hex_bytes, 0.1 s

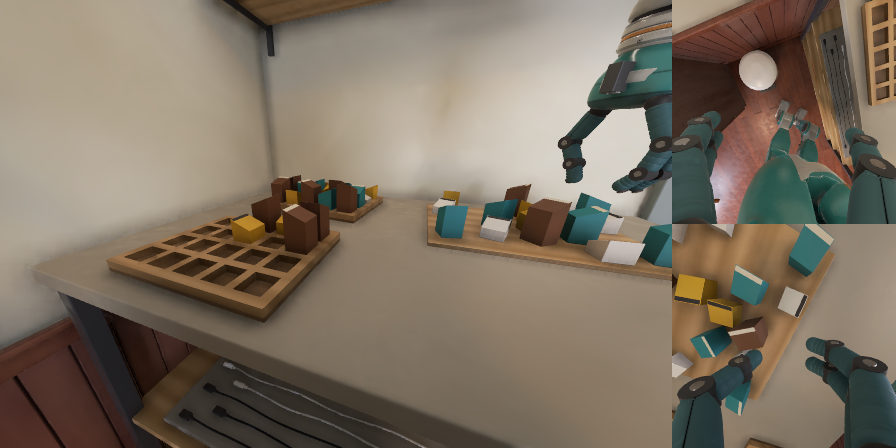R 373 44 319, -1 100 0, 14 1 -99, 46, tips 0 -32 145, 12 31 147, -12 31 147. L -285 -96 -9, -1 100 1, 67 0 74, 126, tips 0 75 145, 12 -74 147, -12 -74 147. Base. Head -26 20. Camera 978, 0 34 94, 100 0 0

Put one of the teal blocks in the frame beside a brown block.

95D82981F7F78119A9A1F800800800800800800800800800800800800800800800000800800800800800800800800800800800800800800
